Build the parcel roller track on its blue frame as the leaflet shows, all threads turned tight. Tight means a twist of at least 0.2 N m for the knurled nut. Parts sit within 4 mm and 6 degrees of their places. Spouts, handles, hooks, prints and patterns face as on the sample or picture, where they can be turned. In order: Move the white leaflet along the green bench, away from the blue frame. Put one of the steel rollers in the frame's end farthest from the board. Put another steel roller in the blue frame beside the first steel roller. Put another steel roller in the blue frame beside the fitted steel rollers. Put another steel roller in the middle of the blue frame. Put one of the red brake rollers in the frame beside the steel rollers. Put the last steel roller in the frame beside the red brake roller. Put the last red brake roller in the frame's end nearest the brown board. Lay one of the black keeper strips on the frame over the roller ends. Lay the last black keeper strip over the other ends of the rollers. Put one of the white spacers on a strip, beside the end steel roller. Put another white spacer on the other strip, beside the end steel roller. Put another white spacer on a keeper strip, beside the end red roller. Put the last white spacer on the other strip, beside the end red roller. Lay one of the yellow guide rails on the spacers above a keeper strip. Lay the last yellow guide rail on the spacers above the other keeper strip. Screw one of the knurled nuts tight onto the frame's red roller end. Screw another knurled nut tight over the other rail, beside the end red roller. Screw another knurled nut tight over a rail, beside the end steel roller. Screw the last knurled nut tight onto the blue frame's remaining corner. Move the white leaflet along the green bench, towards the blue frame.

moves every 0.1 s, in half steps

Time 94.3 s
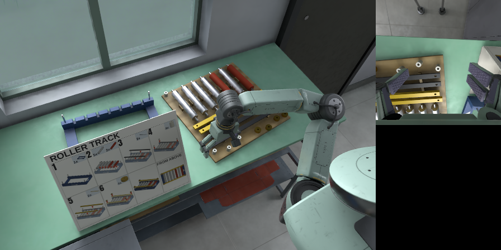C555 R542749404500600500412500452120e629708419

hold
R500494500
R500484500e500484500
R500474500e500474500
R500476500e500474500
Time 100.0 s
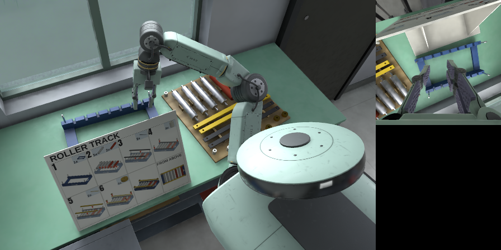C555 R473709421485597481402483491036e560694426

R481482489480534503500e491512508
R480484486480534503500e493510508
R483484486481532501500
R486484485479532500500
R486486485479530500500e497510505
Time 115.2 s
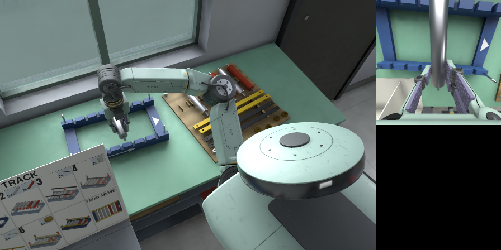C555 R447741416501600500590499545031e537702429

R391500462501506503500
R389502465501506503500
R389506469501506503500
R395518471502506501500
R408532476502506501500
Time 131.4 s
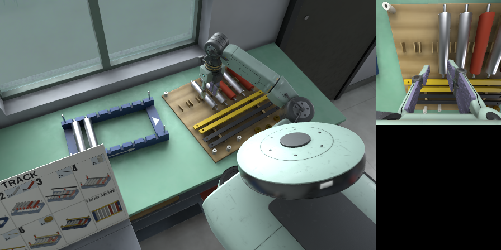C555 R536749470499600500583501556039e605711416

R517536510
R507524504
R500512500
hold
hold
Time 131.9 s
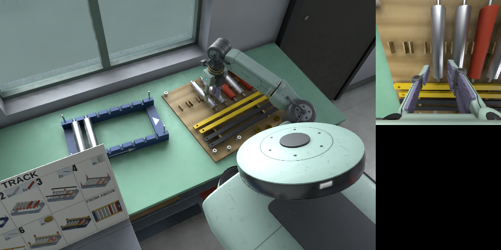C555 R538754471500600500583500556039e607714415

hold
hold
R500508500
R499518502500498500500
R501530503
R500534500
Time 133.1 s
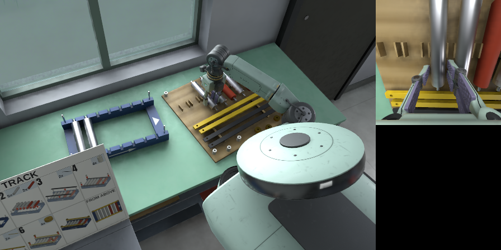C555 R538762471500600500582500557039e608718416

hold
hold
hold
hold
hold
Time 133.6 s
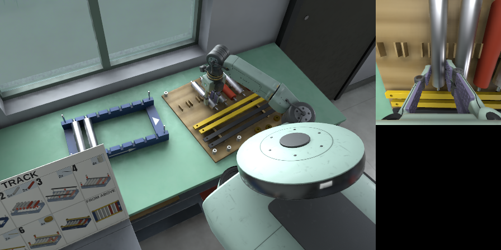C555 R538762471500600500582500557031e608718416

hold
hold
R500488500
R500472500
R500442500
R497420498
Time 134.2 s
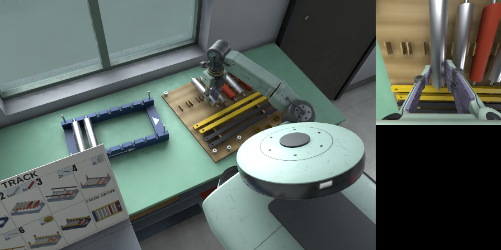C555 R538755471500600500582500557031e607715416

R481406489
R458408476500502500500
R428430462501504498500
R407460450501506498500
R394484443500506500500
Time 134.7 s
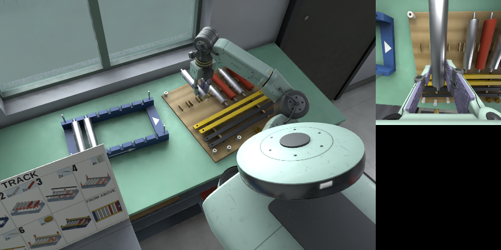C555 R522738462501600500584499554031e597704417

R394496443501506503500
R396502444501506503500
R394502443499506502500
R394504443499506502500e431488525
R393504442500506500500e422508536
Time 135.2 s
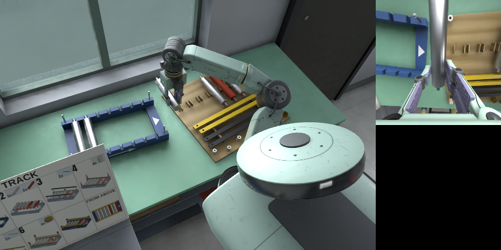C555 R495738448500600500587500550031e582698423

R394504443502506501500e419510535
R394504443501506503500
R395502441499506502500e409502520
R394502440499506502500e399514521
R391504441500506500500e396510513
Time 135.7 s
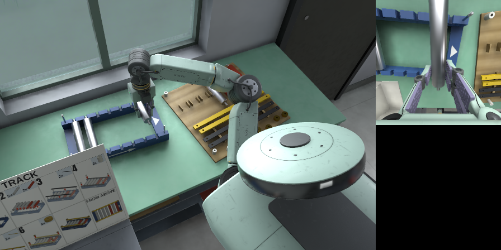C555 R468739433500600500589500545031e558700430

R393504445502506501500
R393506442502506501500
R396510444501506503500
R401522447501506503500
R415534455501506503500
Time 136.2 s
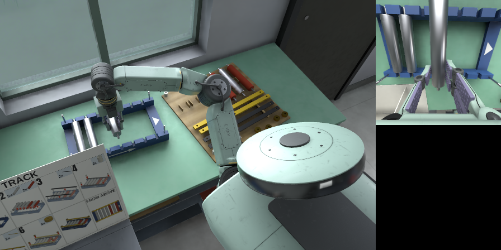C555 R442743419500600500592500540031e532700428

R437546465
R462550481502502501500
R485540494
R497526498
R500512500
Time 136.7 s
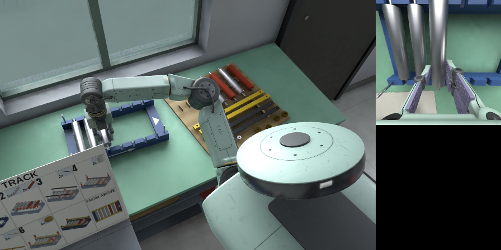C555 R435753415500600500592500539031e524704427

hold
hold
R502498501
hold
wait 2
R500504500
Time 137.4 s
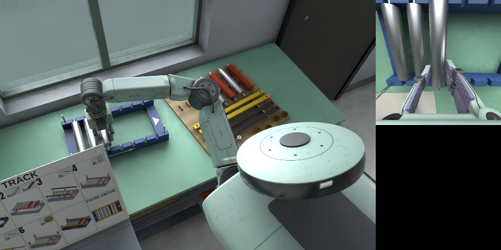C555 R435753415500600500592500539031e524704427

R500510500
R500516500
R500518500
R501518498
R501516498
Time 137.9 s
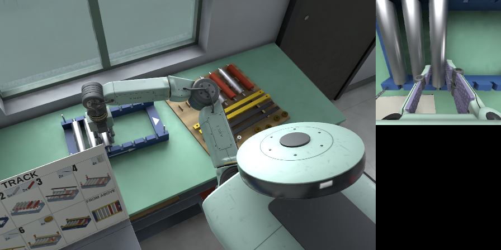C555 R435757415500600500592500539031e524705428

R502512501
R501510503500500500510
R500504500500500500504
R500500500
hold
hold
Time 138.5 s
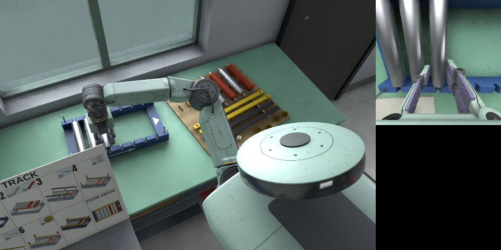C555 R435759415500600500592500539035e524706428

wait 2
R500490500
R500476500
R502450501
R510432506500500500504
R538428519500498500500
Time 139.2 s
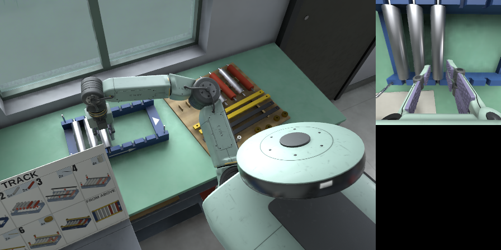C555 R436750415500600500592500539035e525703427

R566436537500496500500
R587460549500496500500
R598478555500496500500e595502519
R600496554498494499500
R601502557498494499500
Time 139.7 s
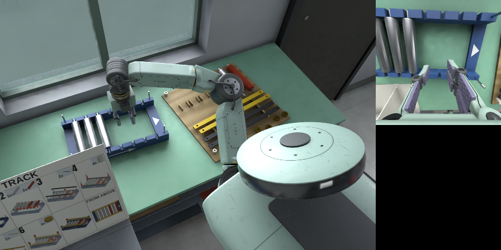C555 R454741425499600501591500542039e545700430

R603504558498494499500
R603504558
R601504557501496498500
R599504556501494498500
R599504556501494498500
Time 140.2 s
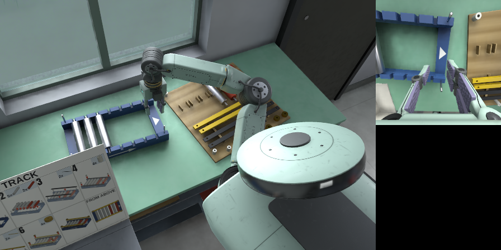C555 R483742441499600500589501546039e570704430

R601504557498494499500
R601502557
R601504557501496498500
R599504556501494498500
R601504557501494498500e562510471
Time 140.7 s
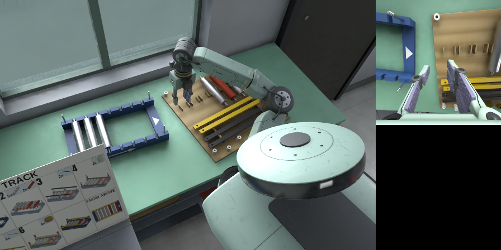C555 R509743456499600500586500550039e589710425

R599502556500496500500e556494465
R600504554501496498500
R601506557501496498500
R599512556501496498500
R592518552500496500500e537506475
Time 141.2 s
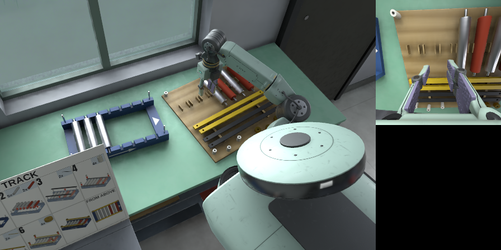C555 R534744470500600500584500554039e602712418

R580526545500494500500e532496472
R559534533e522500480
R542540524
R519536511
R507524504
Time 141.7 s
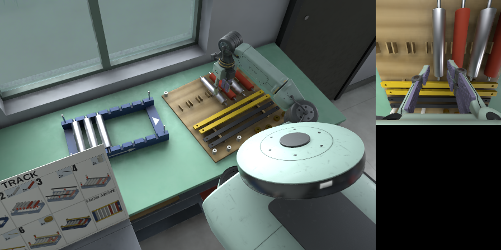C555 R549753478500600499583501556039e608714414

R500512500
hold
hold
hold
hold
R500508500500498500500
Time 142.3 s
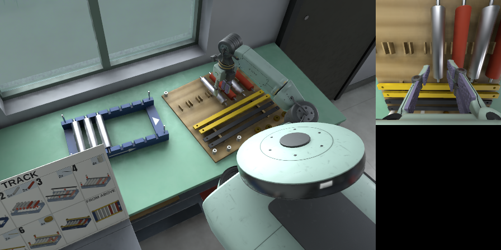C555 R549754478500600500583500556039e609714414

R499520502500496500500
R499530502
R500534500
R503530499
R502522501
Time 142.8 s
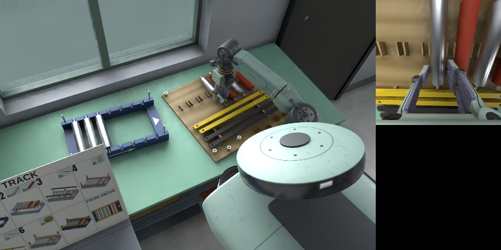C555 R549761478500600500582500557039e610717414

R500510500
hold
R500500500
R500500500500500500483
hold
R500500500
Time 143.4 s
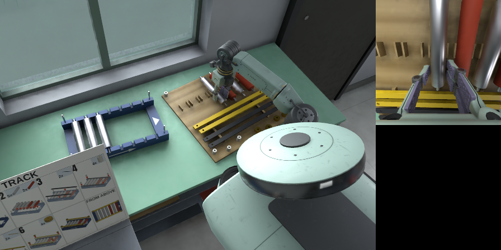C555 R549762478500600500582500558036e610718414

hold
hold
hold
hold
hold
R500488500
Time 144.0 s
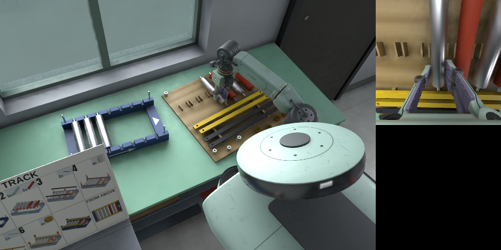C555 R549762478500600500582500557031e610718414

R500472500
R500444500
R494422494
R473410478502502501500
R448418457
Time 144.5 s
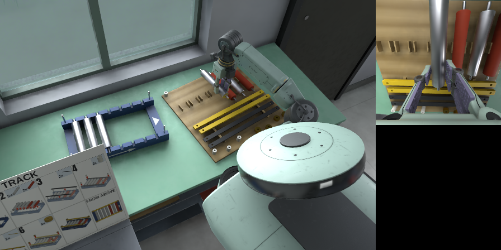C555 R548750478500600500582500557031e607711414

R428446441500504500500
R415472431500506500500
R406490426500506500500
R404498425500506500500
R405500428499506502500
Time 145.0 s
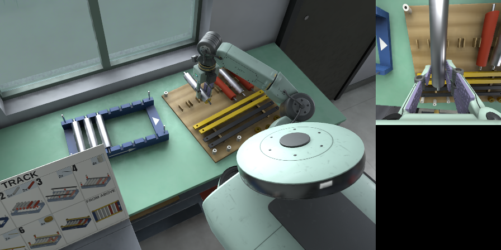C555 R525740460501600501585499553031e600703415

R401500428499506502500
R399498434499506502500e444484526
R397500435499506502500e435504542
R395500438499508502500e425506543
R395500441500506500500e420498536
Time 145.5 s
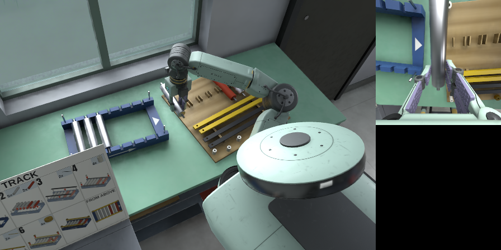C555 R500741443500600500588500548031e585700422

R393500445500506500500e408506538
R394500447499506502500e406506532
R391500450501506503500e401494520
R387498452502506501500e393500518
R389500456502506501500e389514518
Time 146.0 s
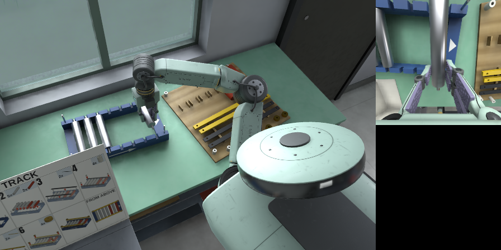C555 R472741429501600500590499543031e560700429

R390508459499506502500e389512509
R397520463501506503500e402506498
R408530467501506503500
R433544476
R463550488502502501500
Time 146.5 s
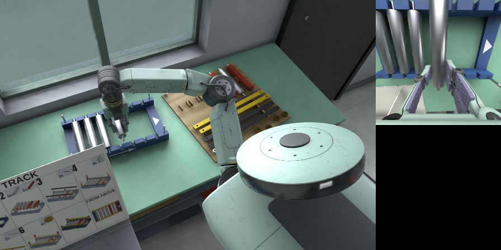C555 R449745420501600500592500539031e536703430

R486542497
R496528500
hold
hold
hold
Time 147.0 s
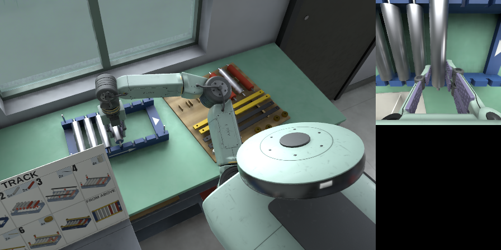C555 R445753419500600500592500538031e534706431

R501498498
hold
R500500500
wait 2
R500504500
R500510500
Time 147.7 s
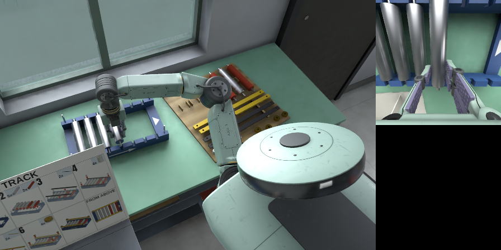C555 R445754419500600500592500539031e534706431

R502516501
R502518501
R500518500
R500516500
R500512500
